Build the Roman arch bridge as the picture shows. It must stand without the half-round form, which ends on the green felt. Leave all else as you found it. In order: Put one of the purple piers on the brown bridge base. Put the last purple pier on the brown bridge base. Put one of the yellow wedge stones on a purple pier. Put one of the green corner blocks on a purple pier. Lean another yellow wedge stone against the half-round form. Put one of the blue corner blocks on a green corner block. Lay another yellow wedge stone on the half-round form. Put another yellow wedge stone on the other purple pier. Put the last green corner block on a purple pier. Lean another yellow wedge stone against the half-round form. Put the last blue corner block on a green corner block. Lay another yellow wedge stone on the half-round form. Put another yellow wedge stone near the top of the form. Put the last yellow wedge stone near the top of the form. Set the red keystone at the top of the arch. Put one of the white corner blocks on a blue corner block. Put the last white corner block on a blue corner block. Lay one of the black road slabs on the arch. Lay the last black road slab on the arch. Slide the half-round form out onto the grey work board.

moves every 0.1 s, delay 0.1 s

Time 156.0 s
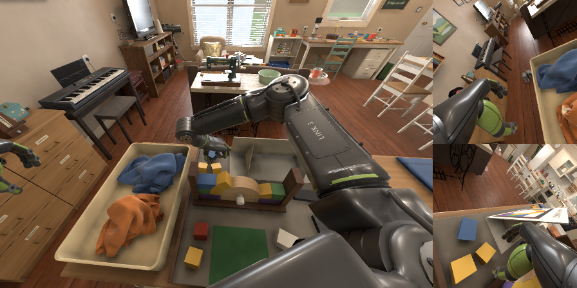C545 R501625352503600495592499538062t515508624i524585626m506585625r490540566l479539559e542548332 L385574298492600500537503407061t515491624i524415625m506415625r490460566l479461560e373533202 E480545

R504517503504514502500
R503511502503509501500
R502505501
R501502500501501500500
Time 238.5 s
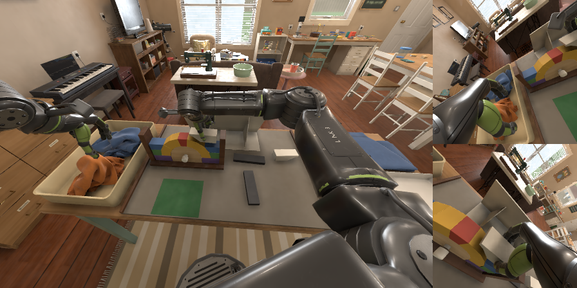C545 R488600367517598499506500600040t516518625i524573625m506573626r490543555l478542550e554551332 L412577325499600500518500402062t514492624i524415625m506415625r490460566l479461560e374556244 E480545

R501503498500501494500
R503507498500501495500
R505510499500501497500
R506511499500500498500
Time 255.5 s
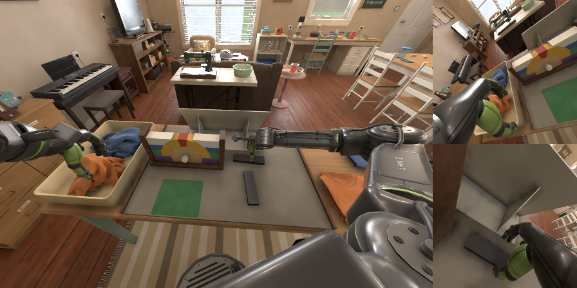C545 R542634370500600500513500599062t515508625i524586626m506586626r490541566l479539559e604563311 L418577309500600500518500402062t514492624i524415625m506415625r490460566l479461560e370555234 E480545

hold
hold
R500507499
R500514500
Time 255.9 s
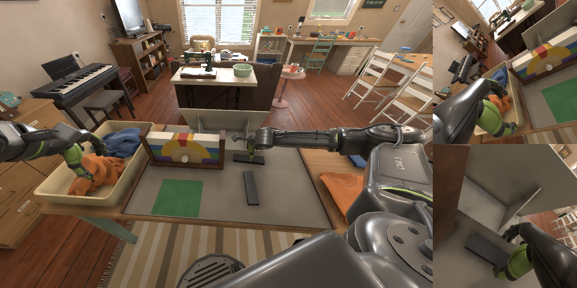C545 R542634370500600500513500599062t515508625i524586626m506586626r490541566l479539559e604563311 L418577309500600500518500402062t514492624i524415625m506415625r490460566l479461560e370555234 E480545

R500520500
R500522500501500499500t500504500i500495500m500495500
R500518498
R500511499t500504500i500495500m500495500
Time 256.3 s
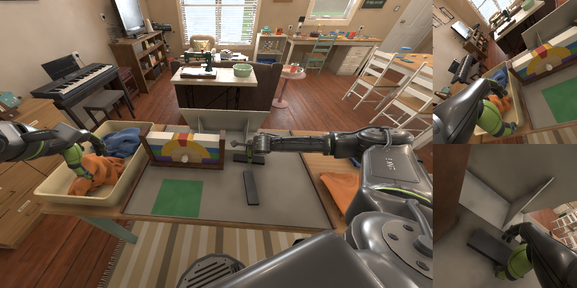C545 R542642370501600500513499599058t515510625i524583626m506583626r490541566l479539559e602566312 L418577309500600500518500402062t514492624i524415625m506415625r490460566l479461560e370555234 E480545

R500505499t500504500i500495500m500495500
R500502499t500504500i500495500m500495500
Rt500504500i500495500m500495500
Rt500504500i500495500m500494500
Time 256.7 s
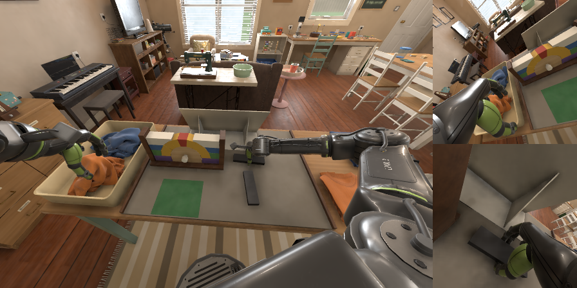C545 R542644370501600501513499599047t515515625i524577626m506577626r490541566l479539559e601567312 L418577309500600500518500402062t514492624i524415625m506415625r490460566l479461560e370555234 E480545

Rt500504500i500494500m500494500
Rt500501500i500499500m500499500
Rt501508499i499497499m500497499r500500499
Rt501515498i499494499m500494498r500500497l500500497
R500499499t501518496i499492498m500492497
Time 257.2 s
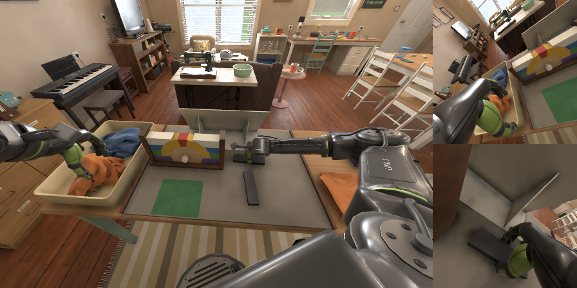C545 R542644370501600501513499599042t515517625i524574625m506574626r490541565l479539559e601567312 L418577309500600500518500402062t514492624i524415625m506415625r490460566l479461560e370555234 E480545

R500491499r500500497
R500481500t501518496i499490498m500490497r500500497l501501498
R499466500l501501498
R499453499500499500500r500500497l501501498
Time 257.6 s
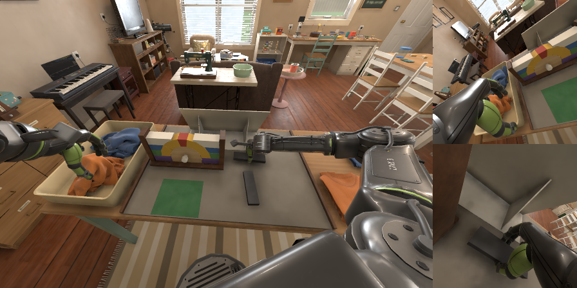C545 R542639370501600501513499599040t515518624i524573625m507573625r490541561l479540555e602566312 L418577309500600500518500402062t514492624i524415625m506415625r490460566l479461560e370555234 E480545

R497445500l500500498e506478497
R494442500r500501497l500500498e504478499
R490442500499499500500e498482503
R485444500r500501498l500501498e493482507 Le499498501
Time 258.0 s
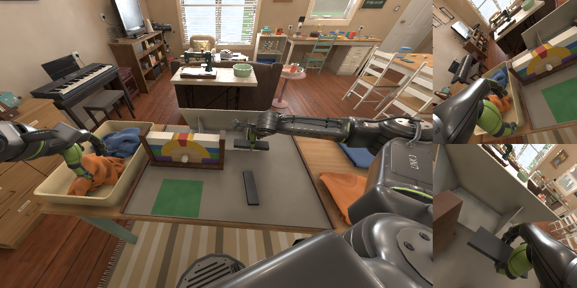C545 R539611370500600501512499599040t515518624i524573625m507573625r490541558l479541553e605556311 L418577309500600500518500402062t514492624i524415625m506415625r490460566l479461560e370555234 E480545

R478446500500499500500e485480513
R470450500
R460459500500499500500r499501499
R451469500
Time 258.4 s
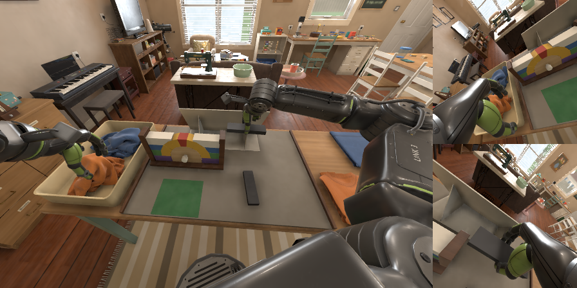C545 R529591370500600501511499599040t515518624i524573625m507573625r490542557l478541551e599551315 L418577309500600500518500402062t514492624i524415625m506415625r490460566l479461560e370555234 E480545

R446479499
R443488499500499499500e450485523
R441494498
R441499498500499500500
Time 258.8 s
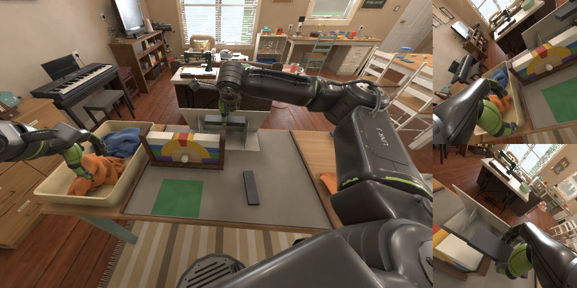C545 R505583370501600500509500600040t515518624i524573625m507573625r490542556l478541551e580545326 L418577309500600500518500402062t514492624i524415625m506415625r490460566l479461560e371555234 E480545

R442503498
R442506499501499501500
R442507499501499501500e445498503
R443508498e442498499
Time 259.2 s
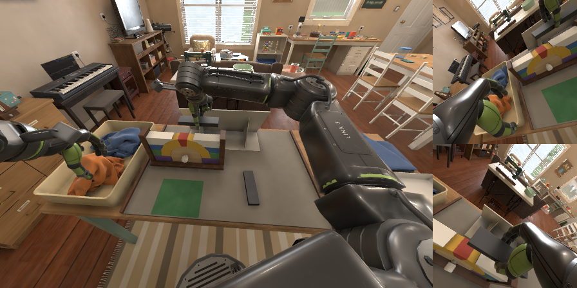C545 R476585370501600500508500600040t515518624i524573625m507573625r490542556l478541551e550544332 L418577309500600500518500402062t514492624i524415625m506415625r490460566l479461560e371555234 E480545

R444510498501499500500e442502495
R447513499e446503490
R458519500500499501500
R471522500
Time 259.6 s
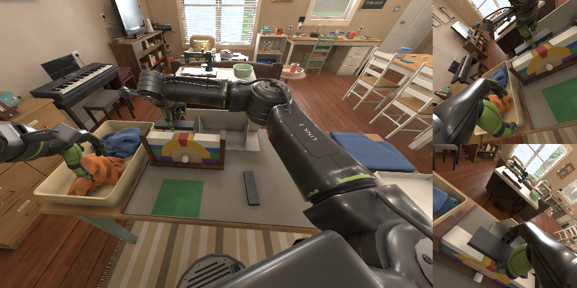C545 R455589369501600500507500600040t515518624i524573625m507573625r490542556l478541551e531544329 L418577309500600500518500402062t514492624i524415625m506415625r490460566l479461560e371555234 E480545

R484520501501499501500
R492516501
R498508500
R501503499
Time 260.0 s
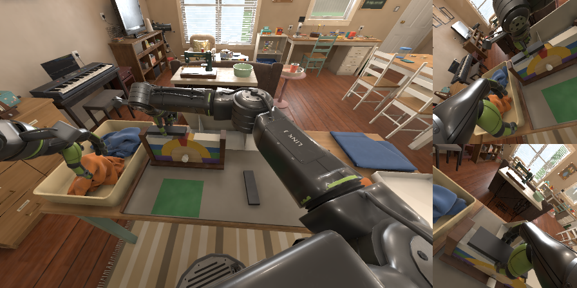C545 R448597370501600500506500600040t515518624i524573625m507573625r490542556l478541551e522549327 L418576309500600500518500402062t514492624i524415625m506415625r490460566l479461560e371555234 E480545

hold
hold
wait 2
R502500500
R503500500
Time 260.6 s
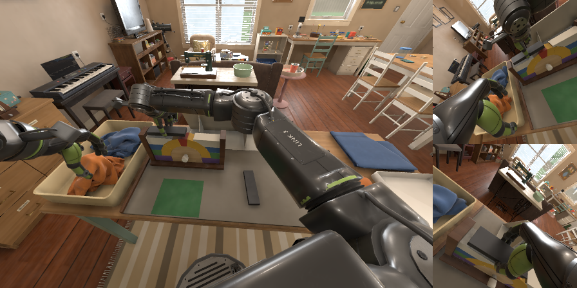C545 R448597370501600500506500600040t515518624i524573625m507573625r490542556l478541551e522550327 L418576309500600500518500402062t514492624i524415625m506415625r490460566l479461560e371555234 E480545

hold
hold
hold
R499502499
R496504499501501500500
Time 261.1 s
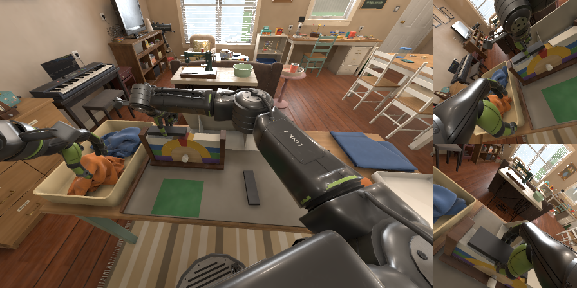C545 R448597370501600500506500600040t515518624i524573625m507573625r490542556l478541551e522550327 L418576309500600500518500402062t514492624i524415625m506415625r490460566l479461560e371555234 E480545

R495506499
R495506499
R496505499501500501500
R497504499
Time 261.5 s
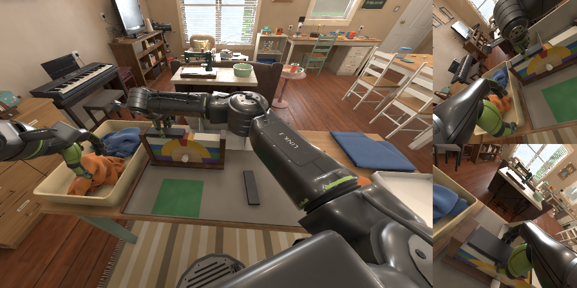C545 R445599370501600501507499600040t515518624i524573625m507573625r490542556l478541551e519551326 L418576309500600500518500402062t514492624i524415625m506415625r490460566l479461560e371555234 E480545

R499503499501500500500
R500502500
hold
hold
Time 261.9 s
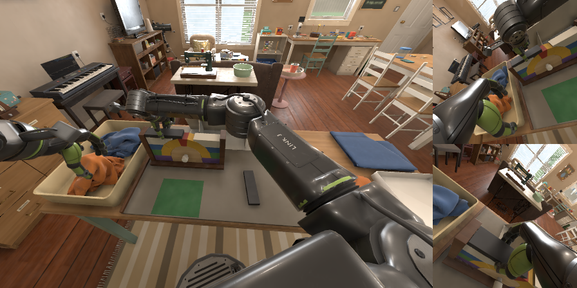C545 R444600370500600502507498600040t515518624i524573625m507573625r490542556l478541551e518552325 L418576309500600500518500402062t514492624i524415625m506415625r490460566l479461560e371555234 E480545

R501500499
hold
Rt501514498i500493499m499493498
Rt500505500i500498500m500497500
Rt500499500i500501500m500501500
Rt500497500i500503500m500503500
Rt500495500i500505500m500505500
Rt500490500i500511500m500512500r500499502l500499501
R502501499t500493500i500509500m500509500r500498506l500498505
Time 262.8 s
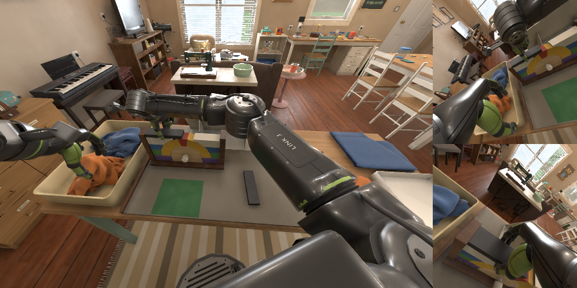C545 R444600370500600502507498600047t515515624i524576625m507577626r490542556l478541551e518552325 L418576309500600500518500402062t514492624i524415625m506415625r490460566l479461560e371555234 E480545

Rr500500505l500499504
Rr500500503
Rr500500502l501500502
R501499499t500501500r500500502
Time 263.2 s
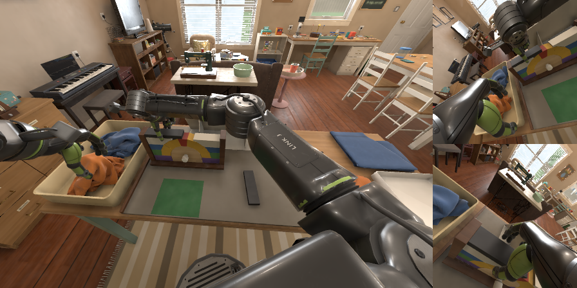C545 R444600370500600502507498600063t515508624i524585625m507585626r490541562l478540556e518552325 L418576309500600500518500402062t514492624i524415625m506415625r490460566l479461560e371555234 E480545

R501491499t500501500r500500502l500500502
R504482498r500500502l500500502
R516477490r500500502
R530478481500499500500e533482511
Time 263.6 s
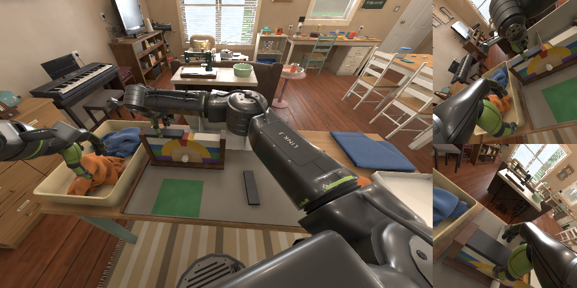C545 R447594368500600502507498600062t515508624i524585625m507585626r490541565l478540558e521549326 L418576309500600500518500402062t514492624i524415625m506415625r490460566l479461560e371555234 E480545

R541488476500491500500r500499501l501500501e551486514
R546498473499482500500
R551507472498477500500l500499501
R553511471499474500500
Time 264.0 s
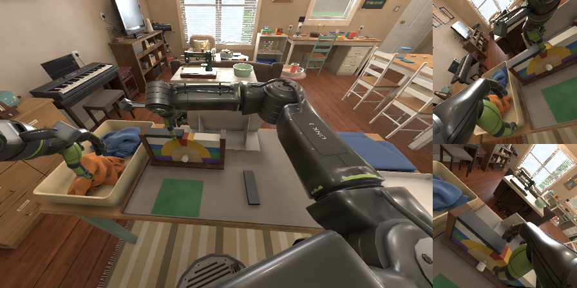C545 R465591357500600502484498599062t515508624i524585625m507585626r490540566l479539559e547546332 L418576309500600500518500402062t514492624i524415625m506415625r490460566l479461560e371555234 E480545

R554515472499472500500
R555518474498471500500e577509486
R556522478498472500500e576510478
R556526480499472500500e572512470
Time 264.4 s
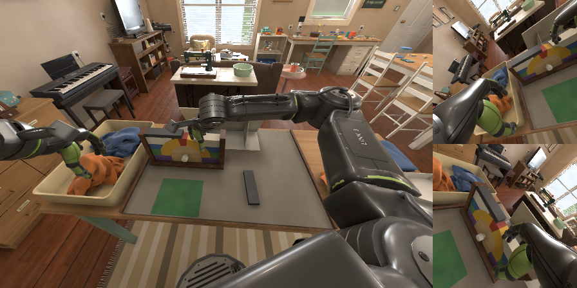C545 R485597348499600501450498586062t515508624i524585625m507585626r490540566l478539560e572549329 L418576309500600500518500402062t514492624i524415625m506415625r490460566l479461560e371554234 E480545

R554528483499472500500
R552533484499472500500
R550534484499472500500
R549535483499472500500
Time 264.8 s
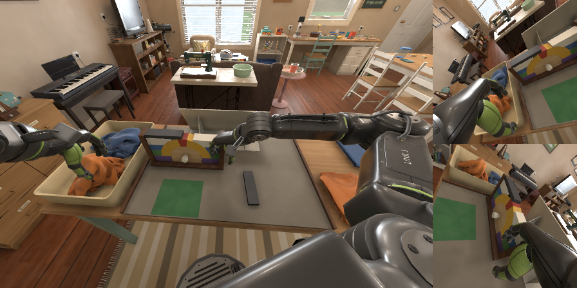C545 R511612340499600500416499554062t515508624i524585625m507585626r490540566l478539560e606557310 L418577309500600500518500402062t514492624i524415625m506415625r490460566l479461560e370555234 E480545

R546535484499472500500
R544536484500473500500
R539533485500476500500
R533528486500479500500
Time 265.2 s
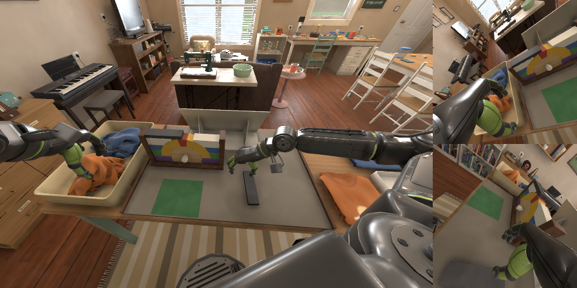C545 R528626334499600499402499522062t515508624i524585625m507585626r490540566l478539560e615558299 L418577309500600500518500402062t514492624i524415625m506415625r490460566l479461560e370555234 E480545

R525522489500484499500
R517516492500489499500
R509509495500493500500
hold
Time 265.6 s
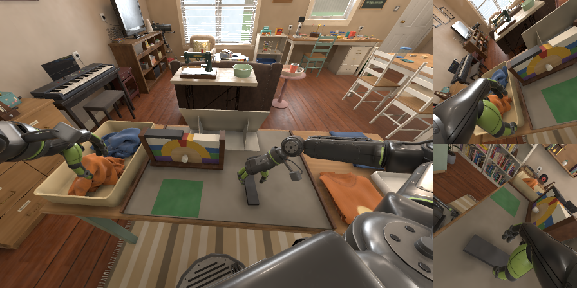C545 R538634330500600499400500500062t515508624i524585625m507585626r490540566l478539560e619559293 L418577309500600500518500402062t514492624i524415625m506415625r490460566l479461560e370555234 E480545

R501501499
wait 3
R499501499
R498501499
R498501499
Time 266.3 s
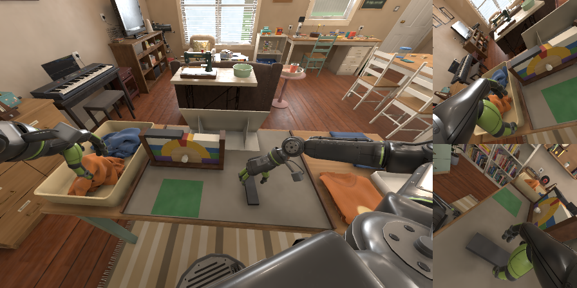C545 R538634330500600499400500499062t515508624i524585625m507585626r490540566l478539560e619559293 L418577309500600500518500402062t514492624i524415625m506415625r490460566l479461560e370555234 E480545

hold
hold
R500501499
R500506499501499500500
